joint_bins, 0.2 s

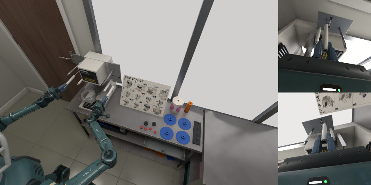R joints 78 26 -91 86 -15 -55 9, 703 -81 220, 100 9 0, 0 0 -100, 16. L joints 47 53 -49 97 -9 -26 -16, 670 290 220, 99 -15 0, 0 0 100, 17. Torso joints 343. Base. Camera 196 -567 1077, 60 24 -76, 41 -91 3

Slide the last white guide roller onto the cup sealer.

130 111 129 88 127 150 133 0 146 112 119 92 134 144 120 0 128 128 128 128
